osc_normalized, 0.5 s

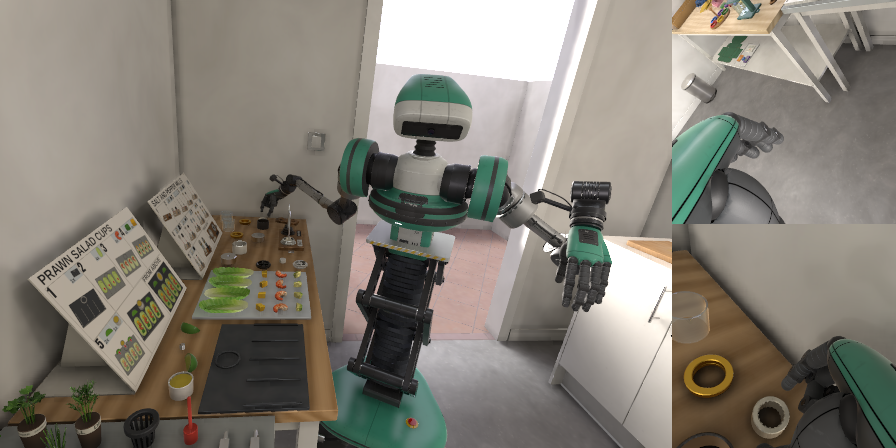R -239 -745 849, 33 -18 -93, -48 -88 0, 35, tips 15 12 125, 15 81 125, 6 44 74, -10 40 66, -22 39 60. L 371 386 1064, 0 0 -100, -100 0 0, 96, tips 15 12 123, 21 -106 124, 4 -106 125, -13 -107 122, -28 -104 102. Base. Camera 1182 157 1397, -88 -33 -33, -38 92 10

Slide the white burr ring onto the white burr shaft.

[-0.021, -0.059, -0.110, 0.007, -0.002, -0.073, 0.27, 0.000, 0.000, 0.000, 0.000, 0.000, 0.000, 0.000, 0.000, 0.000, 0.000, 0.000, 0.000, 0.000, 0.000, 0.000, 0.000, 0.000, 0.000, 0.000, 0.000, 0.000, -1.00, 0.000, 0.000, 0.000, 0.000, 0.000, 0.000, 0.000, 0.000, 0.000, 0.000, 0.000, 0.000, 0.000, 0.000, 0.000, 0.000, 0.000, 0.000]
